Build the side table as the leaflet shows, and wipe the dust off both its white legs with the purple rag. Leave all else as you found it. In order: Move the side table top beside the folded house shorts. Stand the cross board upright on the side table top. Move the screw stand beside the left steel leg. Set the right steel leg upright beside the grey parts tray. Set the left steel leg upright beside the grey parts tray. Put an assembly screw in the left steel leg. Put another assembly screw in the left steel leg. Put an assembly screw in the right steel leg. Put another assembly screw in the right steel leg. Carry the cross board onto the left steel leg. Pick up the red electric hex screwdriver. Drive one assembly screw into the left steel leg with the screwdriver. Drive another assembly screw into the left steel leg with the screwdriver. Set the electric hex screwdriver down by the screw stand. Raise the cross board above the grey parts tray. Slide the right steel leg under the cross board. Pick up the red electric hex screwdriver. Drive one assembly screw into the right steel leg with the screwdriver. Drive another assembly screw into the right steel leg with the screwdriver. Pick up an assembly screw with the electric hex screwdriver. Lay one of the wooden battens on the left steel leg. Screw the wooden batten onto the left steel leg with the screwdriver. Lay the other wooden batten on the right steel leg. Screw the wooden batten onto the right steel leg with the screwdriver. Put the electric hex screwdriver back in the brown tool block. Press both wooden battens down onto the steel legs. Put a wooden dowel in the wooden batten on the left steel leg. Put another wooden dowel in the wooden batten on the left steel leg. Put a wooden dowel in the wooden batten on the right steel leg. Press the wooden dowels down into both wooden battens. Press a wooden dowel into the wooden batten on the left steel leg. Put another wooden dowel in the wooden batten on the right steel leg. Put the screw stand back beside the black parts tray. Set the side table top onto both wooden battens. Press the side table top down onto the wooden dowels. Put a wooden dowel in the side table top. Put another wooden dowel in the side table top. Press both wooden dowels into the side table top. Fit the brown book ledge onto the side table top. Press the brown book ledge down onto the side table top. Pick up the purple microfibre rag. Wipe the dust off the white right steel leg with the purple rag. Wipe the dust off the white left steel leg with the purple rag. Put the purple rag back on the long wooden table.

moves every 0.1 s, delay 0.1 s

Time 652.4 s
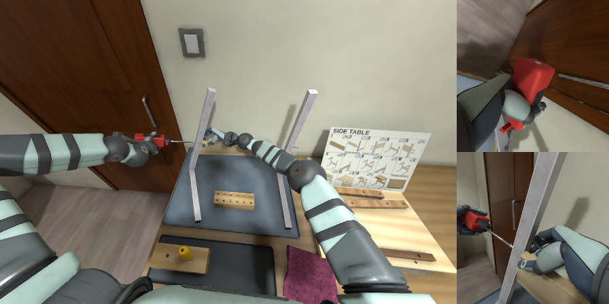C548 R472623377417554487464466587029t512517605i518560606m504556605r489557602e552585304 L424611373513499599538408494010t518474601i518449604m503454601r490447601e398543282 E506548

L503499499
Rt494534487
hold
hold
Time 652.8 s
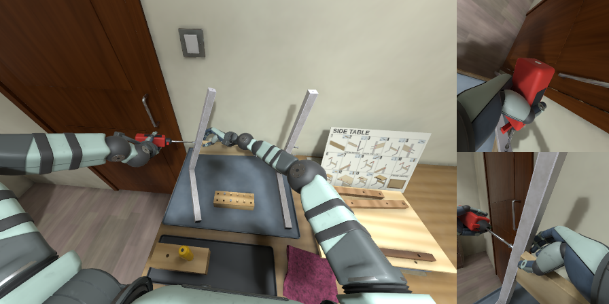C548 R472623377417554487464466587029t512517605i518560606m504556605r489557602e552585304 L425612373513499599538408494010t518474601i518449604m503454601r490447601e399543283 E506548

hold
Lt504463480
hold
Rt493534487
hold
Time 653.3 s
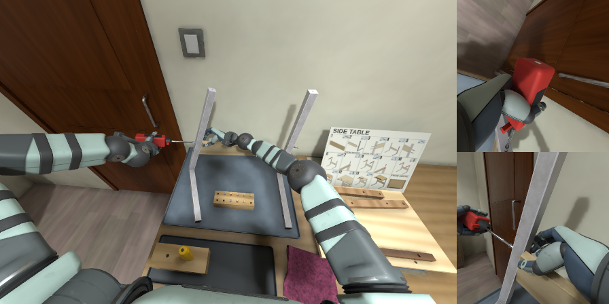C548 R472623377417554487464466587029t512517605i518560606m504556605r489557602e552585304 L425612373513499599538408494010t518474601i518449604m503454601r490447601e399543283 E506548

hold
hold
hold
Rt493533488
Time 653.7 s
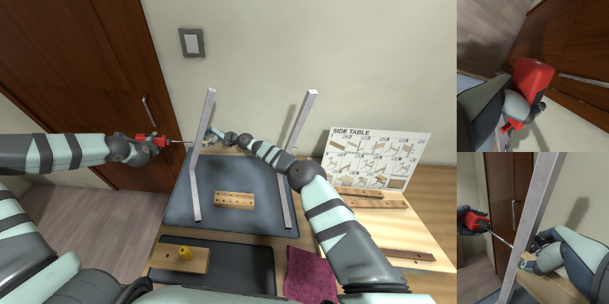C548 R472623377417554487464466587029t512517605i518560606m504556605r489557602e552585304 L425612373513499599538408494010t518474601i518449604m503454601r490447601e399543283 E506548

hold
hold
L503499499
hold
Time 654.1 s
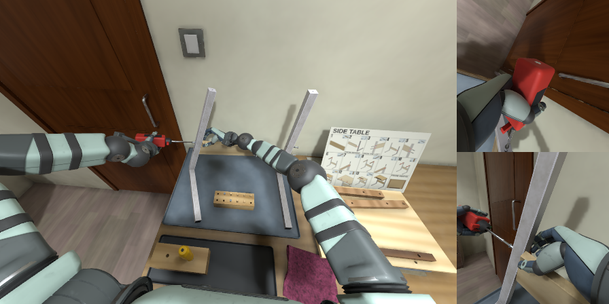C548 R472623377417554487464466587029t512516605i518560606m504556605r489557602e552585304 L425612373513499599538408494010t518474601i518449604m503454601r490447601e399543283 E506548

L504499499
L505499499
L505499499
L505500500
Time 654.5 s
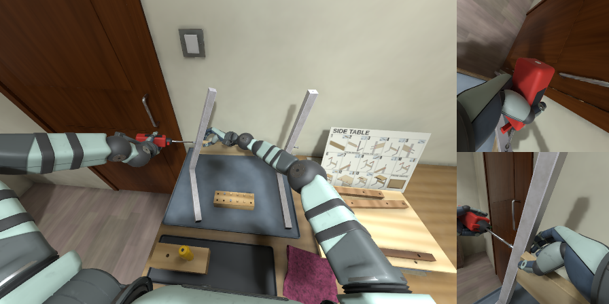C548 R473623378417554487465466587029t512516605i518560606m504556605r489557602e552585304 L425612373513499599538408494010t518474601i518449604m503454601r490447601e399543283 E506548

hold
hold
hold
Rt494533489i498468486
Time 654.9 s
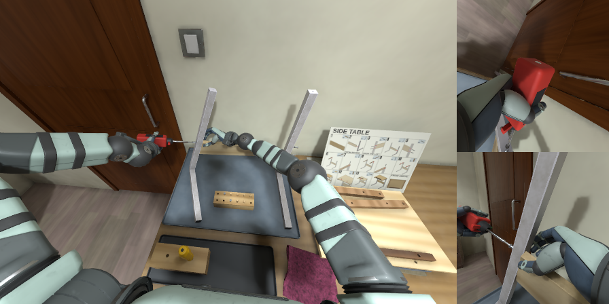C548 R473623378417554487465466587029t512516605i518560606m504556605r489557602e552585304 L426612374513499599538408494010t518474601i518449604m503454601r490447601e399543284 E506548

hold
hold
hold
hold
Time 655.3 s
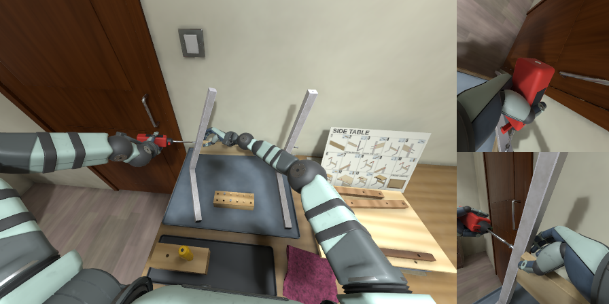C548 R472623378417554487464466587029t511516605i517560606m504556605r489557602e552585304 L426612374513499599538408494010t518474601i518449604m503454601r490447601e399543284 E506548

Rt495533488 Lt503463480
hold
hold
hold
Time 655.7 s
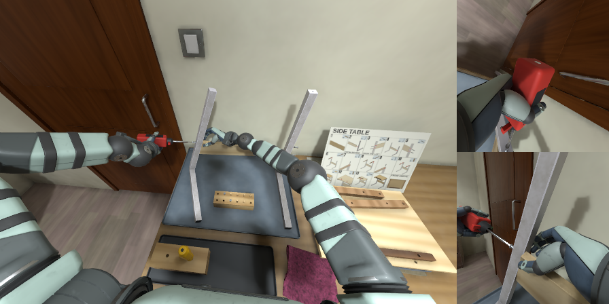C548 R472623378417554487464466587029t511516605i517560606m504556605r489557602e552585304 L426612374513499599538408494010t518474601i518449604m503454601r490447601e399543284 E506548

Rt496533488
hold
Rt496533488
hold
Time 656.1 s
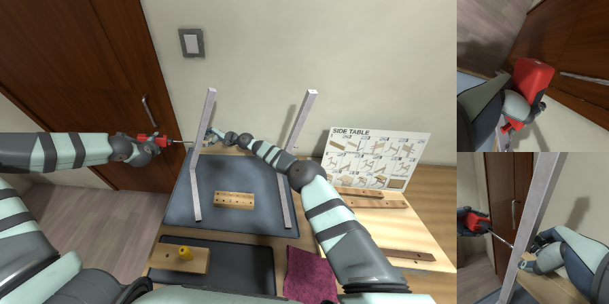C548 R472623378417554487464466587029t511516605i517560606m504556605r489557602e552585304 L426612374513499599538407494010t517474601i518449604m503454601r490447601e399543284 E506548

hold
hold
Rt497533488
hold
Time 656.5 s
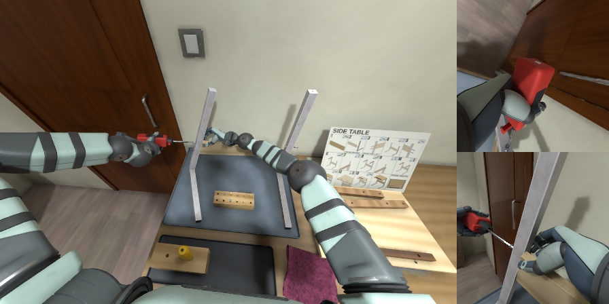C548 R472623378417554487464466587029t512517605i517560606m504556605r489557602e552585304 L426612374513499599538408494010t517474601i518449604m503454601r490447601e399543284 E506548

Rt497534488
hold
hold
Rt497531488i499471487m500504500r500503500
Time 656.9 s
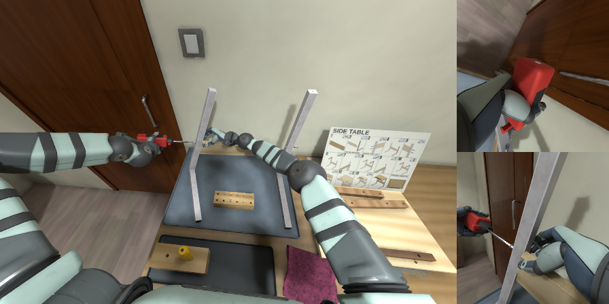C548 R472623378417554487464466587029t512517605i517560606m504556605r489557602e552585304 L426612374513499599538408494010t517474601i518449604m503454601r490447601e399543284 E506548

Rt497527490i500474489m500507501r500507500
Rt496524491i499478490m500510500r500510500
Rt495519493i497483493m500510500r500511500 L501498498
Rt494518495i497486495m500508500r500508500
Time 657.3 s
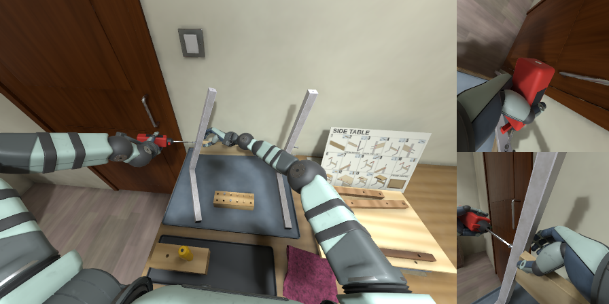C548 R472623377417554487464466587034t513515604i519559605m504564605r489565602e552585304 L426612373513499599537407494010t517474601i518449604m503454601r490447601e399543283 E506548

Rt495516496i500488496
Rt496514497i500489497
Rt495512497i500491497
Rt496511498i501493498
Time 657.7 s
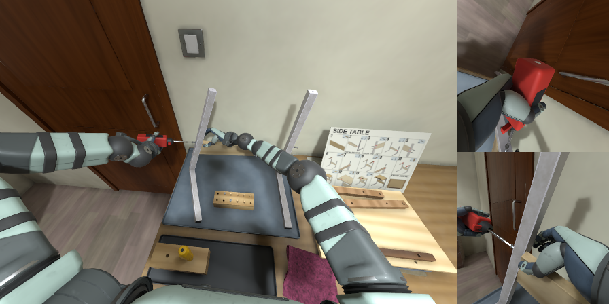C548 R472623377417554487464465586037t511515604i516561604m504570606r489571602e552585304 L426612373513499599538408494010t517474601i518449604m503454601r490447601e399543284 E506548

Rt496510499i501495499
Rt496508499i502496499
Rt497507499i502498500
Rt497505499i501499500
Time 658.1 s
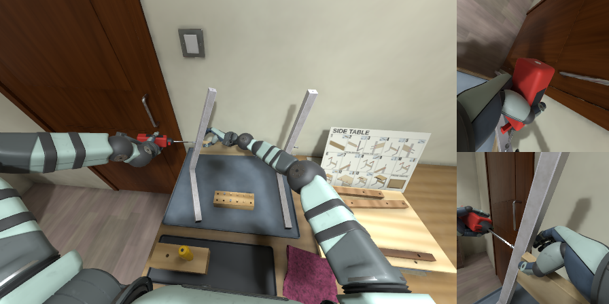C548 R472623377417554487464465586038t511515604i517562604m504570606r489571602e551585304 L426612374513499599538408494010t517474601i518449604m503454601r490447601e399543284 E506548

Rt497504499i501500500
Rt498502500i501501500
Rt498501500i501502501
Rt499500500i500503501
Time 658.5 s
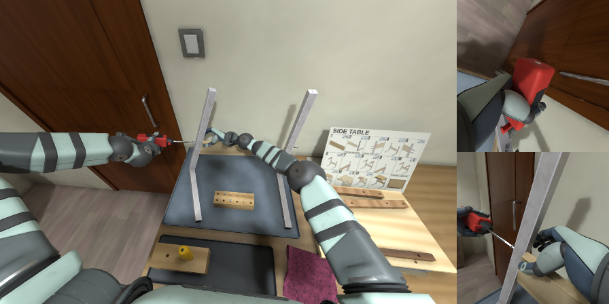C548 R472623377417554487464464586040t510515604i518564605m504570606r489571602e551585304 L426612374513499599538408494010t517474601i518449604m503454601r490447601e400543284 E506548

Rt499499500i500503501
Rt500498500i499504500
Rt500497500
Rt501497500i499503500
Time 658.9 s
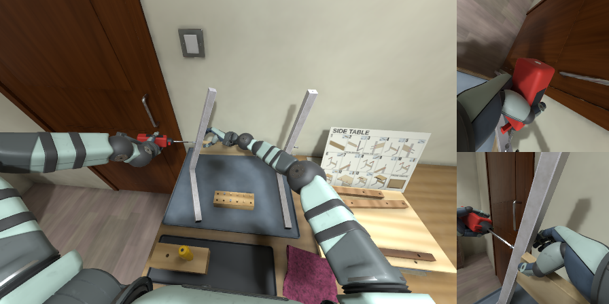C548 R472623377417554487464464586044t510513604i518569606m504570606r489571602e551585304 L426612374513499599538408494010t517474601i518449604m503454601r490447601e399543284 E506548

Rt502496500
Ri500501500 Lt503463480i498532485m501504498
hold
Rt501499500
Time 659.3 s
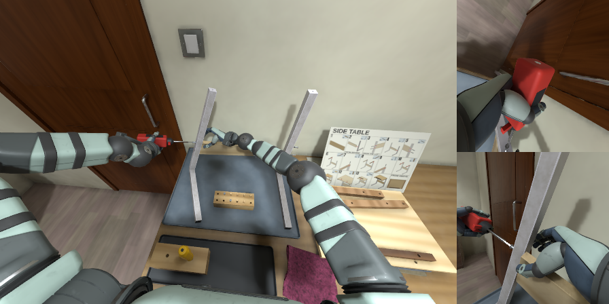C548 R472623377417554487464464586049t512509604i518571606m504570606r489571602e551585304 L426612373513499599538408494010t517474601i518449604m503454601r490447601e399543284 E506548

hold
L500498498
L499498498
hold
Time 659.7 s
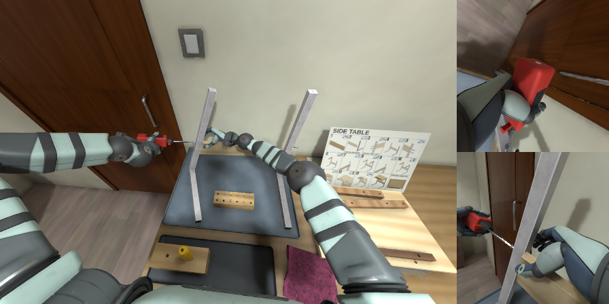C548 R472623377417554487464464586049t513508604i518571606m504570606r489571602e551585304 L426612373513499599537407494011t517474601i518448604m504454601r490447601e399543284 E506548

hold
hold
hold
hold
